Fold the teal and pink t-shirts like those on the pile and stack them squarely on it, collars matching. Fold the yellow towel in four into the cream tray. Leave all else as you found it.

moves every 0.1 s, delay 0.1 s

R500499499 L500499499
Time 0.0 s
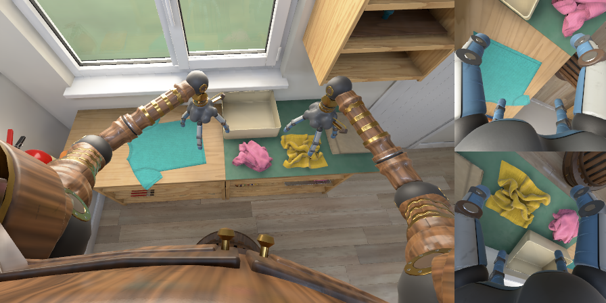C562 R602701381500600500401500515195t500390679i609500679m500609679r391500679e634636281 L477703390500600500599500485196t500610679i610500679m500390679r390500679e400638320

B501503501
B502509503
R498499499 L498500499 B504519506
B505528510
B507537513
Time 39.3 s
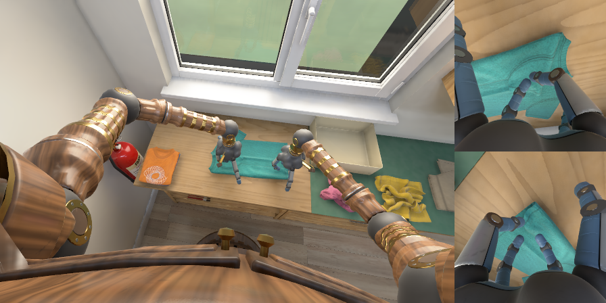C562 R580750356497600496400497501040t500470679i616500677m500530678r465500679e621654264 L506748368500600498408499461004t500512677i644500659m500489676r356500660e424617347

R496498497500501498500 L499497495502483500500t500503502i502500498m500496503r498500498e497504496
R496499497501501498500 L499499496501483500500t500505503i502500498m500494504r500500499e497507495
R496499497501502499500 L499500496501482500500t500504502i498500501r503500503e496509494
R496499497500502500500 L498499496501482500500i502500498r498500498e496509493
R496500496 L499499495501483499500t500494497i498500502m500508495r502500502e496509493
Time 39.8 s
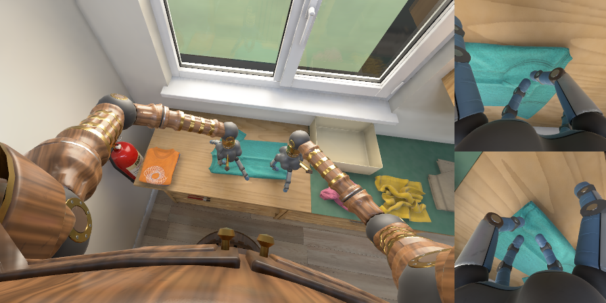C562 R578749355500600497400500504040t500470679i616500677m500530678r465500679e619655264 L506747366500600501430501429006t500513677i642500661m500488677r357500660e420621343

R496500496500501500500 L498500496501483499500t500489494i493500506m500516490r504500503
R497500497500502500500 L498500496501482500500t500490494i492500506m500515491r506500505
R497500497 L499501495500482500500t500495497i492500506m500507496r508500506
R497500497500501500500 L499501496501482500500t500502501i492500506m500498501r510500507
R497500497500502500500 L499501496501482499500t500505502i492500505m500494503r505500503e498509492
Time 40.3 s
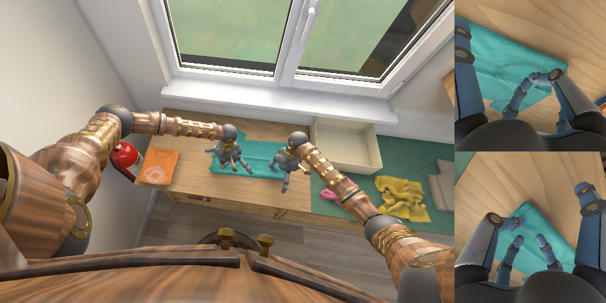C562 R577750354500600497400500507040t500470679i616500677m500530678r465500679e618656263 L505748365500600502458502409000t500509675i634500668m500493674r369500670e417627338

R498501497 L499502496501483499500r498500499
R498501497500501499500 L499503497501484500500t500501500i499500500m500498501r493500495
R498501497500501499500 L499503496501486500500t500494497i499500500m500507496
R498501497500501500500 L499502497501489500500t500489494i497500502m500515491r495500496
L499501497500492500500t500488493i493500504m500517489r499500499
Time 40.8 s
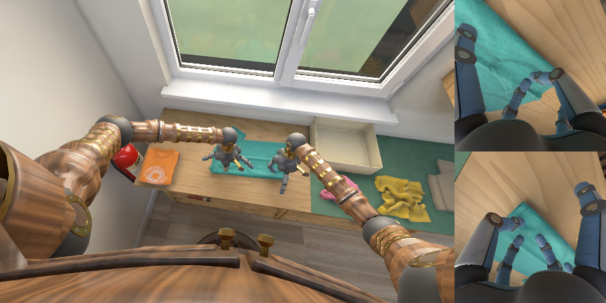C562 R576751353500600497400500509040t500470679i616500677m500530678r465500679e617657262 L505750363500600503486503401000t500508675i627500671m500493673r369500669e416632334

R499500498 L499500499500495500500t500494496i491500505m500510494r503500502
Lt500501500i491500504m500501500r505500503
Lt500506503i491500504m500493504r502500501
Li501500500r494500496
L500500498i506500497r493500495
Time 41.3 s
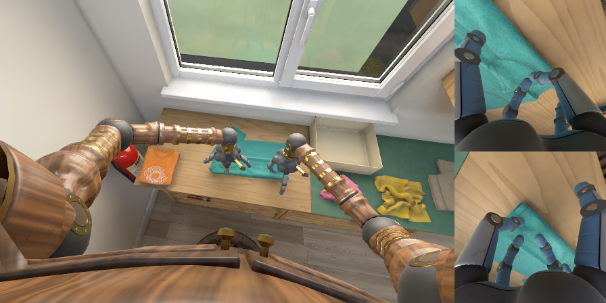C562 R576751352500600496400500509040t500470679i616500677m500530678r465500679e617657262 L505750363500600503490503401002t500512676i615500677m500490675r378500675e416633333

R500502499 L500503499498500500500t500503501i512500494m500495501r485500490
R500504499 L500506499497500500500t500508501i517500490m500491501
R500506499 L500508499t500511501i520500487m500489502r482500486e507501502
R499507499 L499509499i516500489m500491502r489500491
R499508499 L499508499i511500491r491500493
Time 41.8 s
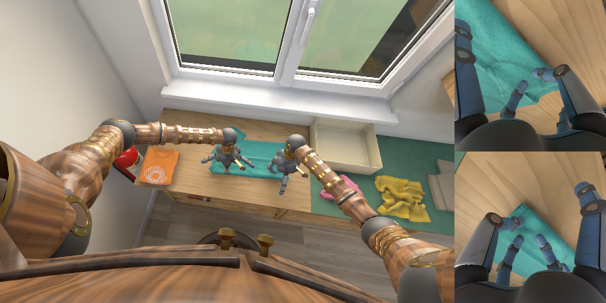C562 R576754352500600496400500509040t500470679i616500677m500530678r465500679e616657262 L505754363500600501490501400028t500524678i641500662m500477679r360500663e418634333

R500507499 L499508499t500501500r495500496
R500506499 L500507499r496500496
R499505499 L500506499i504500497
R499504499 L499505500
R500502499 L499503499i502500498
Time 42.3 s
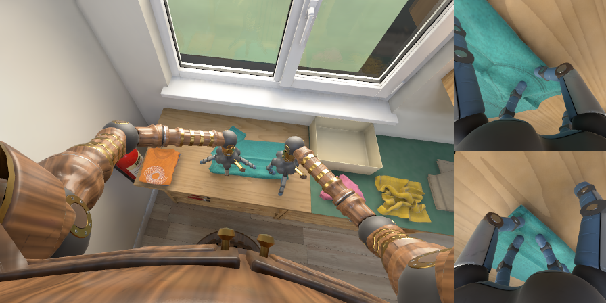C562 R575758353500600496400500509040t500470679i616500677m500530678r466500679e615658263 L505758363500600500490500400030t500525678i645500659m500475679r355500658e419636332

R500501499 L500501499
R500501499 L500501499
Lt500500501m499500500
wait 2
Lm500499500
R500501498 L499501498
R499501496 L499501495
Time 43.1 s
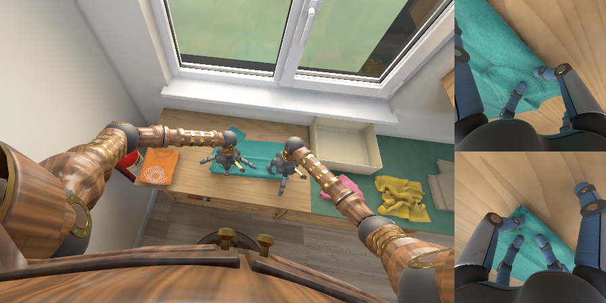C562 R576758353500600497400500509039t500471678i616500677m500530678r466500678e615658263 L505758363500600500490500400029t500524679i646500657m500475679r354500658e420636332

R499500493 L498500491
R499500489500499500500 L498500486500499500500
R498501487500498500500 L497501482499498500500e496502497
R498501485500498500500 L497500480500498500500t500502501
R498500484499498500500 L497500479500498500500
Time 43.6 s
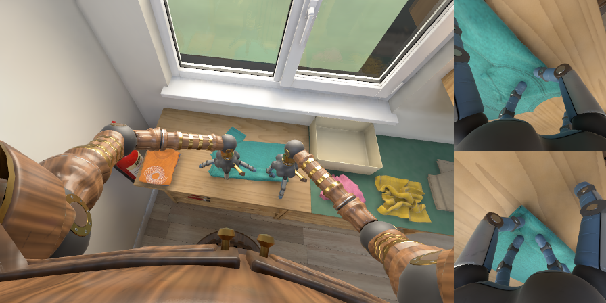C562 R575758348500600498400500507039t500471678i616500677m500530678r466500678e616659258 L504758356500600501492501400029t500524679i646500657m500475679r354500658e416637330

R498500483499498500500 L498501477500498500500t500503501
R498501483499498500500 L497501478500498500500m500501501
R498501484499498500500 L497501478499498500500
R499501484499498500500 L497501478499498500500e495503495
R499501485499498500500 L497501480500498500500
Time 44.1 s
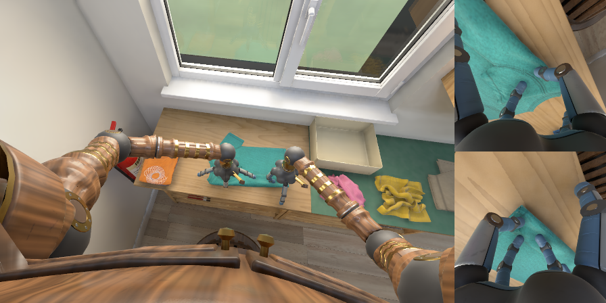C562 R574758340500600497400500503039t500471678i616500677m500530678r466500678e619659252 L503758345500600500496500400030t500525679i646500657m500476679r354500658e412639326

R499501486499498500500 L498501481500498500500
R498500488 L498501484m499500500
R499501491500499500500e498501495 L498501488
R499501495 L499501493m499500499
hold
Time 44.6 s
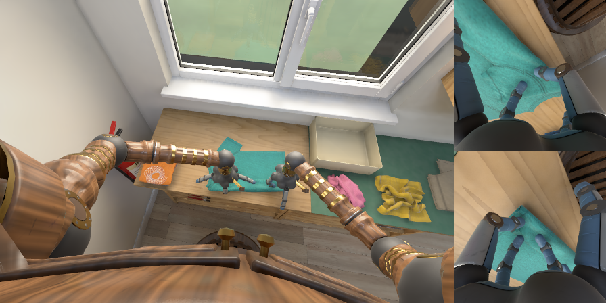C562 R574758335500600498400500501039t500471678i616500677m500530678r466500678e620659248 L502758339500600500498500400029t500525679i646500657m500476679r354500658e410641323

hold
Lm500499500
R499499499t500502501i530500481m500499501r458500508 L499499499500499500500
R500492499500503500500t500504501m500496501r388500479 L499492499
R500485500501507500500t500504500 L499484501t500502501
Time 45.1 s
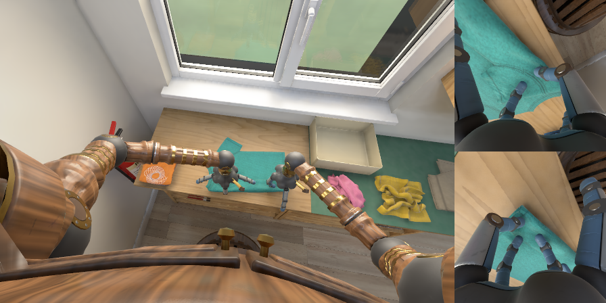C562 R574757335500600498400500502038t500472679i633500668m500529679r452500683e620659248 L502758339500600500499500400031t500525679i646500657m500475678r354500658e410641323

R501483502501511500500t500506497i506500495m500491496r429500472 L500480503t500501500
R500480504502514500500t500501500i502500498m500498500r482500487 L501480504t500499499e498491509
R500484504501517500500r494500495 L500485506
R500490505500518500500 L500489508
R499492507500518500500 L501492510500499500500t500499500
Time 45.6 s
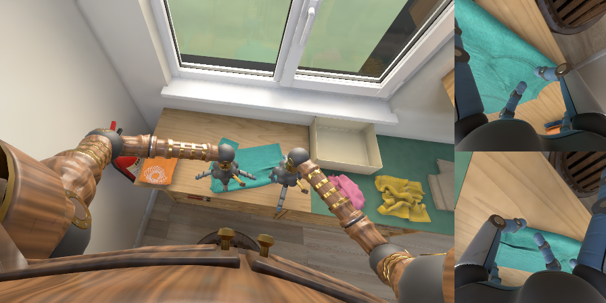C562 R574748338500600500405500530030t500475679i646500658m500525679r354500658e617661244 L502748342500600500499500400031t500526679i646500657m500475679r354500658e407636326

R498493507500519499500 L501494513
R498494508500519499500e477511501 L500495515500499500500
R498495509500518500500e476510502 L500494516
R498495509500518500500e477509503 L500494518500499500500
R498496509501519499500 L500496519
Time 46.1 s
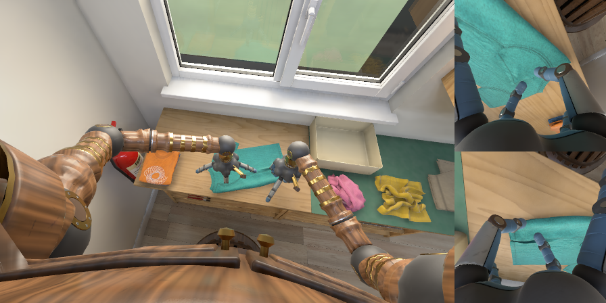C562 R573745342500600500420500559030t500475679i646500658m500525679r354500658e608665243 L503745350500600500501500400030t500525679i646500657m500475679r354500658e408635328

R497497510501519499500 L501497520
R498496510500518500500 L501496520500499500500
R498497511500518500500 L501496521e508494508
R498497511501518499500 L500497521e508494509
R499498511501519499500 L500498522501499500500e508495508
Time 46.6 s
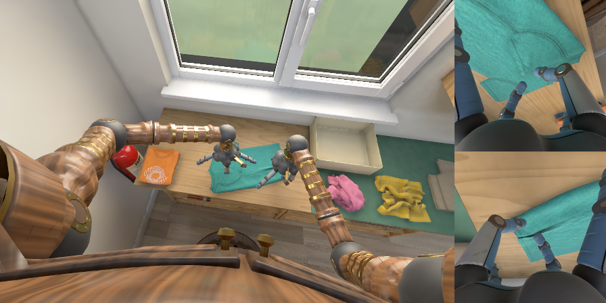C562 R572744349500600500446500584030t500475679i646500658m500525679r354500658e595669246 L503744361500600499502499400030t500525679i646500657m500475679r354500658e412633332

R500498512501519500500 L500498521
R500498512500518500500 L501498521
R501499512500518499500 L501499521500499500500
R502499513501518499500 L501499520
R503499513501518500500 L500499520501498500500
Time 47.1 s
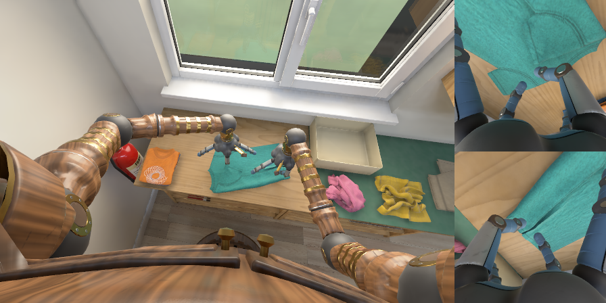C562 R573743357501600499483501599030t500475679i646500658m500525679r354500658e590669254 L504743375500600499504499400030t500525679i646500657m500475679r354500658e417630336

R503499514501519500500 L500499521e511496507
R504500515501519500500 L500500521500498500500e513495508
R505501517501518500500 L500500522e513496507
R506501517501518500500 L500501522501498500500e514497506
R507501518501518500500 L500502524501498500500e515497506
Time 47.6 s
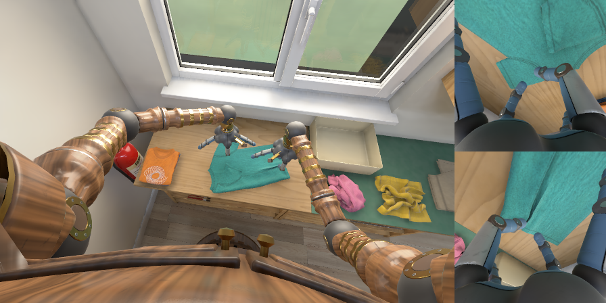C562 R575744365501600500516500599030t500475679i646500658m500525679r354500658e592667261 L504743386500600499507499400030t500525679i646500657m500475679r354500658e421628339

R508501518501518500500 L500502523e517498506
R508502518501518501500 L500502523501498500500e518498505
R508503519501519501500 L501502523e520498505
R509504519501519500500 L501503522501498500500e523498505
R510504518500518500500 L501504521e525499504
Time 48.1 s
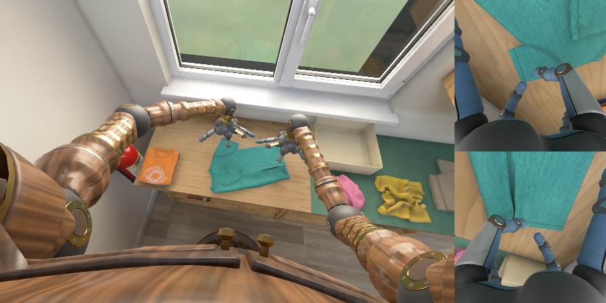C562 R579745376500600500551500586030t500475679i646500658m500525679r354500658e595663272 L504745400500600500510500401030t500525679i646500657m500475679r354500658e430627341

R510506517501515500500 L502506519500498500500e526500502
R510508515501512500500 L503509516e528501502
R509512511501508500500 L502512513501498500500e528502500
R509513507501504500500 L501513509e527503498
R505508502 L500508503e519503498
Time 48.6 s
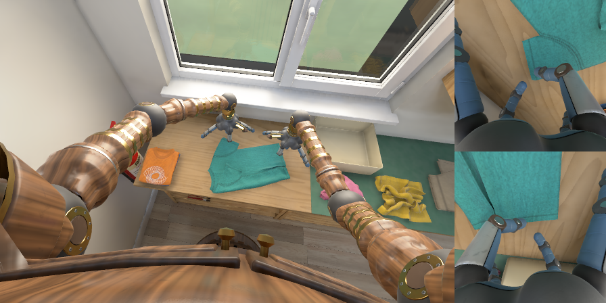C562 R584751384500600500569500572030t500475679i646500658m500525679r354500658e596658282 L505751409500600499514499401030t500525679i646500657m500475679r354500658e442627342

L499502499
R499499498
L499499498
R499499500 L499499499
R497500505 L497499499500498500500
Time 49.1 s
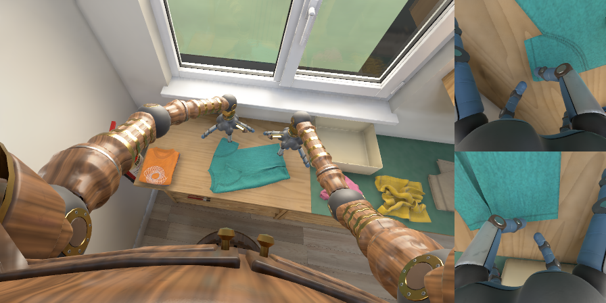C562 R585752385500600500570500572030t500475679i646500658m500525679r354500658e597657283 L505753410500600500514500401030t500525679i646500657m500475679r354500658e446628342

R495500510500498500500 L495499498500497500500
R492500516500495500500 L492500497500495499500
R491500520500494499500 L489501497500494499500
R490501519500493500500 L490502497501493500500
R492503515500493500500 L492503498501493500500
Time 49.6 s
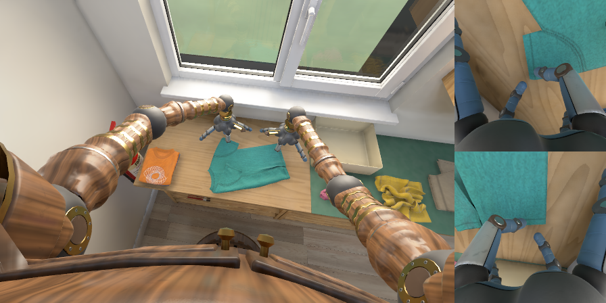C562 R582753393501600500564500577030t500475679i646500658m500525679r354500658e595652292 L502753409500600500523500403030t500525679i646500657m500475679r354500658e442629341

R495505511501494500500 L494505498500494500500
R497506507501495500500 L495506498500494500500
R499508503 L497507498
R500507501 L499508498
R499505499 L500506498
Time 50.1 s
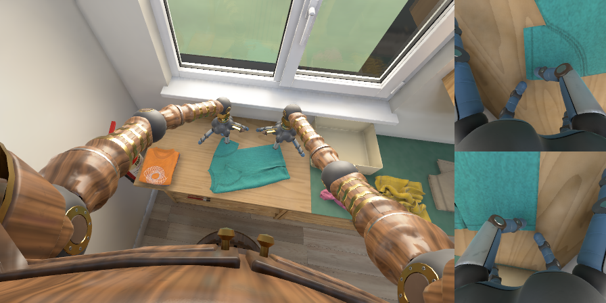C562 R580758398501600500557500582030t500475679i646500658m500525679r354500658e591646302 L499758409500600500532500405030t500525679i646500657m500475679r354500658e443631339

R499503498 L500503499
hold
Rt500499500
Lt500501501
hold
R500501498t500501501m500496500 Lt500499500m500502500
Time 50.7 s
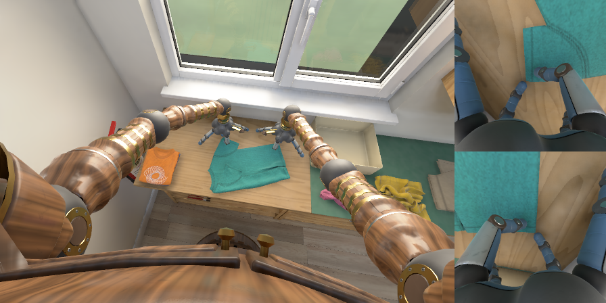C562 R580759399500600500557500582029t500476678i646500658m500525679r354500658e590646303 L499759410501600500532500405030t500524679i646500657m500475679r354500658e445632340

R499501497t500503501m500494500 L500501497t500496500m500504500
R499501496t500504501m500494500 L500501496t500496500m500504500
R499502496t500504500m500493499 L500501496t500496501m500505500
R499502496t500504500m500493499 L500501497t500497501m500505500
R498501495t500504501m500494500 L500500497t500497501m500505500
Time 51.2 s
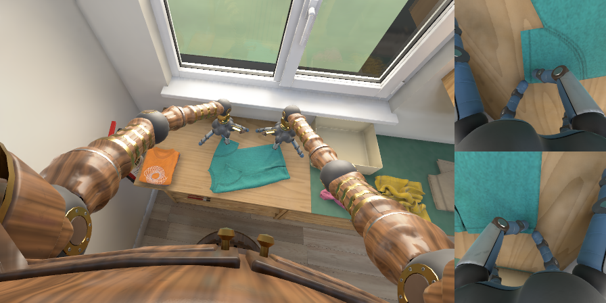C562 R579759398500600500557500582014t500483678i646500658m500516679r354500658e590647303 L500759409501600500532500405017t500517678i646500657m500481679r354500658e444632340

Rt500503501m500495500 L500501496t500496501m500505500
R499501496t500503501m500494500 L500501496t500496501m500505500
R499502496t500504500m500494499 L500501497t500496501m500505500
R499502496t500504500m500493500 L500501497t500496500m500506499
R499501496t500504500m500493501 L500501497t500495500m500506499
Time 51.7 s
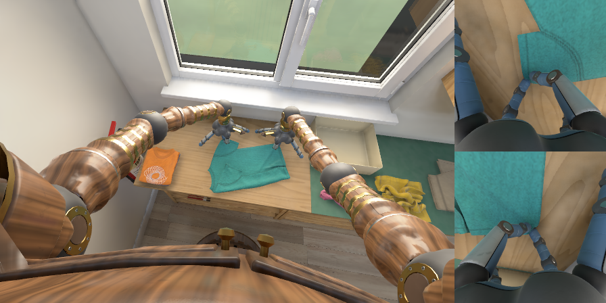C562 R578759397500600500558500582000t500489679i646500658m500509680r354500658e591648301 L500759407501600500532500405002t500509679i646500657m500488679r354500658e443632339

R498502496t500499500m500492500 L500501497t500496501m500506500
R498503495t500507496i499500501m500488494r501500501 Lt500501500m500504499
Rt500518489i494500505m500474483r504500503 Lt500489493i497500503m500517490r503500503
Rt500527483i492500506m500462471r508500506 Lt500479487i493500506m500531479r507500506
Rt500528481i492500506m500458467r508500506 Lt500471481i493500506m500540469r508500506
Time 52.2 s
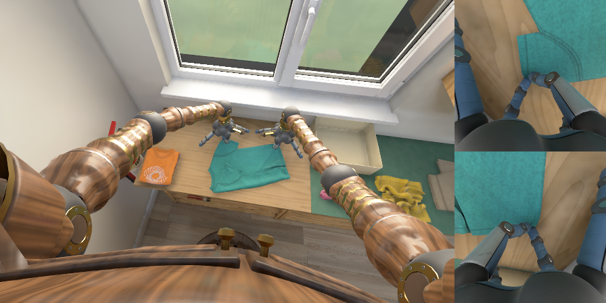C562 R578758397501600501557499582000t500489679i641500662m500507682r359500661e591648300 L500758407500600500532500405000t500508679i644500660m500489680r357500660e442632339

Ri492500506r508500506 Li492500506r508500506
Ri492500505r508500506 Lt500472480i492500506r508500506
Ri492500505r508500505 Li492500506r508500505
Ri492500505r508500505 Li492500505r508500505
Ri493500504r508500505 Li492500505r508500505
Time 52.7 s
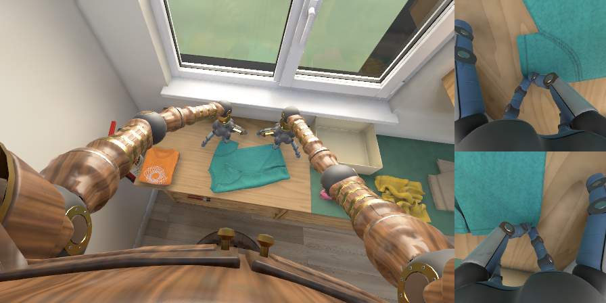C562 R578758397501600501557499582000t500489679i630500669m500506682r370500669e591648300 L500758407500600500532500405000t500507679i633500668m500489680r369500669e442632339

R499503496i493500504r508500505 Li492500505r508500505
R499501497i493500504r509500505 L500500498i492500505r509500505
R499498498i494500503r507500504 L500497498r508500504e504496503
R499494500i494500503r505500502 L499493499r506500503
R500490502i495500503r503500501 L499490500r504500502
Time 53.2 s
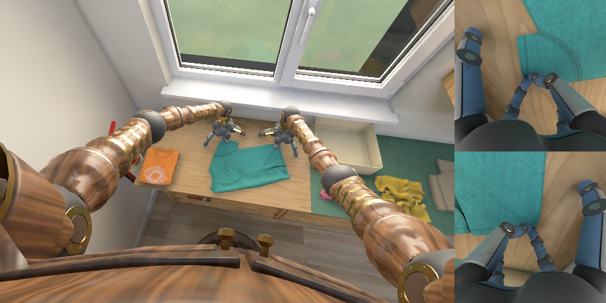C562 R578758397500600500557500582000t500490679i619500675m499506681r382500676e591648299 L500758406500600500532500405000t500507679i621500675m500489680r381500676e441632339

R500491504r502500501 L499491499
R499493507 L500492499
R499495509m503459468 L500493499
R499496510t500524483 L500494500
R499498508
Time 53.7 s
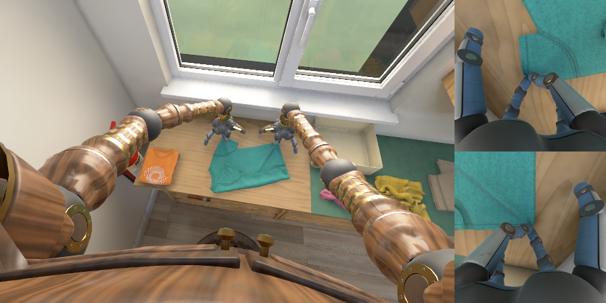C562 R578755401500600500558500582000t500492678i615500677m497506681r384500677e590646303 L500754407500600500532500405000t500507679i621500676m500489680r384500677e438630340

R499498506 L499498500
R499498502 L499498499
hold
hold
hold
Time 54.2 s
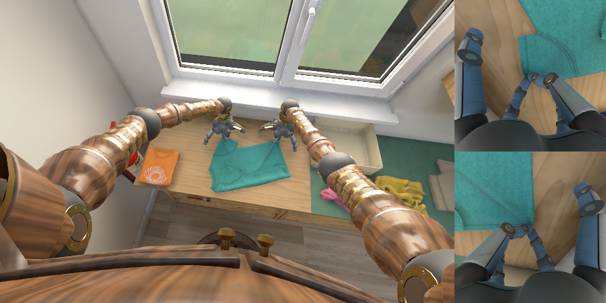C562 R577754403500600500558500582000t500492678i615500677m497506681r384500677e588643307 L500753407500600500532500405000t500507679i621500676m500489680r384500677e438630340

hold
hold
R501498498501496499500 L500495497501500500500
R501496497502493499500 L501490494503501501500
R500495495504491498500e509505493 L501486492504501502500
R500495494505489498500e510507489 L501484489505501502500
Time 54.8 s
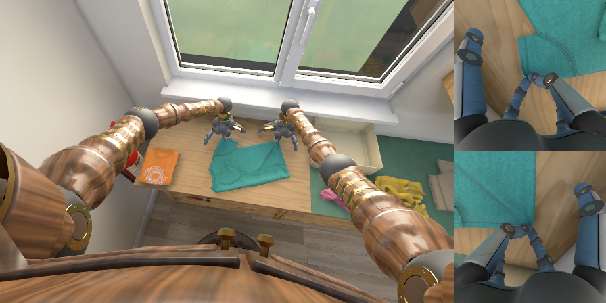C562 R578754403502600502552497586000t500492678i615500677m497506681r384500677e591645303 L501751406499600503531503405000t500507679i621500676m500489680r384500677e433629340

R501495493505487498500e508509487 L502482487505502501500
R500495493505486498500e508510485 L503482485505502501500
R500496493506486498500e508510483 L503483483506502502500
R501496493506487498500 L503484482506502502500
R501496492506487498500 L503485481505502502500e491495501
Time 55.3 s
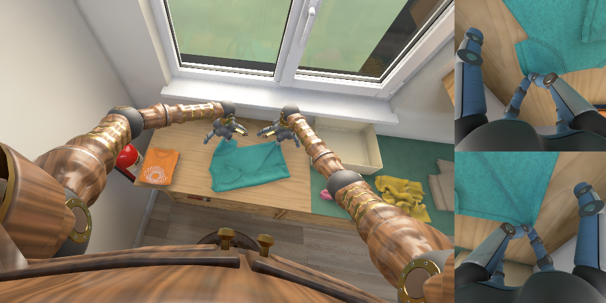C562 R578751401504599512530487594000t500493678i615500677m497506681r384500677e596651294 L502742400497599513528513405000t500507679i621500676m500489680r384500677e424627339

R501496491506486499500 L504486479505502502500e492496501
R502496491506486499500 L505488478506501502500e493499499
R502497491506486499500 L504490477506501502500
R501498490506486500500 L504491476505502502500
R502498491506487500500 L505493476505502501500
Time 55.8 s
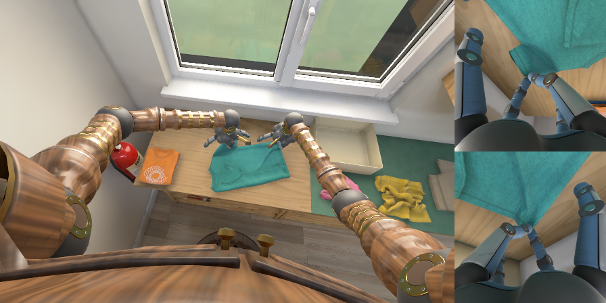C562 R579749398501597524504476597000t500493678i615500677m496506681r384500677e600657281 L504735389494597525524525406000t500507679i621500676m500489680r384500677e417626339

R502498491506487501500 L505496476506502501500e500503497
R501499491506486501500 L505497475506502502500
R502500490506486501500 L505499475506502502500
R502500490506486501500 L505502474506501502500
R502499491506486502500e506503484 L504503475506501501500e505508496
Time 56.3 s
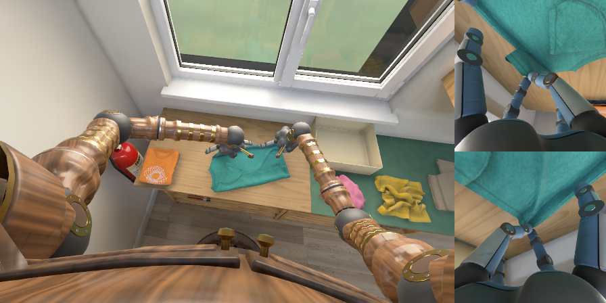C562 R579749394492594534479465591000t500493677i615500677m496506682r384500677e601662268 L507733377493593535520536409000t500507679i621500676m500489680r384500677e416629336

R502501491506487502500e508502487 L504505476506502501500
R503502491506487503500 L504508476506502502500
R503502491505486503500 L505509476506502502500
R503502492505486503500 L504510478506502501500
R502502492505486503500 L504512479506502501500
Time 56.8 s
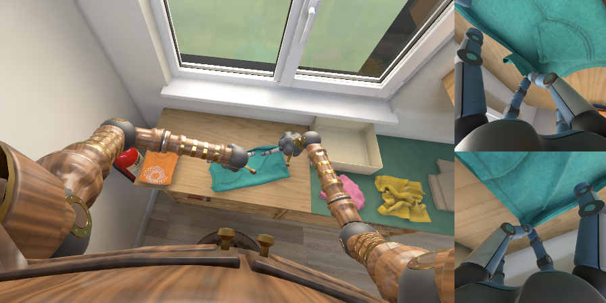C562 R580750390478589541458454578000t500493678i615500677m497506681r384500677e603664259 L509736364492588546516547413000t500507679i621500676m500489680r384500677e418634333

R502503493505486504500 L503514480506502501500e512510493
R501504493505486504500 L503515482506502501500e512510494
R501504494504486504500 L502516484506502501500e512512492
R502504494504486505500 L502517485506501501500e512512491
R502503496504487505500 L502516487506501501500
